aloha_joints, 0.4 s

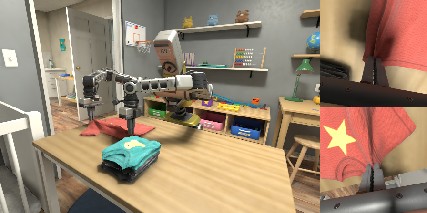R joints 114 49 -113 89 -76 84 -52, 496 -276 829, 5 0 -100, 100 -2 5, 3. L joints 108 12 -106 77 -72 82 -30, 496 25 828, 4 0 -100, -100 2 -4, 4. Torso joints 220. Base. Camera 1020 515 1143, -82 -52 -26, -54 84 2
[1.894, 0.215, -1.842, 1.343, -1.254, 1.434, -0.518, 0.03, 1.997, 0.848, -1.979, 1.561, -1.321, 1.461, -0.906, 0.03, 0.220, 0.000, 0.000, 0.000]

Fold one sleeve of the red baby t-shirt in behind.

[2.031, 0.233, -1.821, 1.375, -1.258, 1.453, -0.499, 0.02, 2.139, 0.869, -1.964, 1.599, -1.327, 1.483, -0.886, 0.02, 0.221, 0.000, 0.000, 0.000]
